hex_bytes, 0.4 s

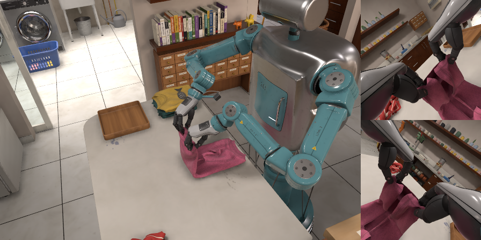R -36 738 893, -9 98 -19, -80 -18 -57, 0, tips 16 42 123, 21 57 126, 4 54 124. L 4 738 787, -19 98 8, 98 19 10, 0, tips 16 -42 123, 21 -56 125, 5 -57 125. Base. Camera 899, -4 61 79, 100 7 0

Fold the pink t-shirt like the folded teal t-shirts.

800800800800800800FFF800800800800800800800800800800800800800800800FFF800800800800800800800800800347821806
